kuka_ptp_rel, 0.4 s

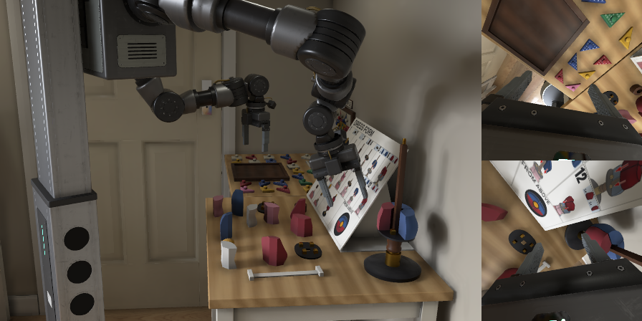R joints 64 63 -96 110 -60 -42 88, 445 -452 148, 29 -21 -93, 62 -70 35, 75. L joints 28 -7 -13 77 1 -106 14, 570 134 142, 0 0 -100, 0 -100 0, 110. Torso joints 885. Base. Camera -397 -1294 556, 52 81 -26, 85 -53 1

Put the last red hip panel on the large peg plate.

R: PTP_REL {A1 2.66, A2 -7.29, A3 -2.18, A4 -5.13, A5 -6.34, A6 8.46, A7 -29.44}
